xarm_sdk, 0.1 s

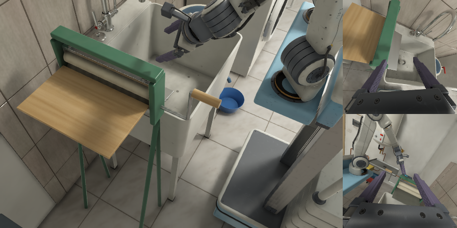R 596 -65 792, -16 98 -7, 93 17 32, 80. L 635 331 633, 65 -20 -73, 21 -88 42, 76. Camera 326 888 1185, 26 -53 -81, -87 -49 3
right.set_servo_cartesian([596.3, -64.8, 791.8, 102.2, -70.8, 177.6])
right.set_gripper_position(850)
left.set_servo_cartesian([634.7, 330.6, 633.0, 150.0, -32.0, 30.3])
left.set_gripper_position(806)

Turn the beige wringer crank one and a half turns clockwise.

right.set_servo_cartesian([596.3, -64.6, 791.8, 102.3, -70.8, 177.5])
left.set_servo_cartesian([584.2, 375.5, 633.6, 145.6, -30.0, 30.5])
left.set_gripper_position(764)
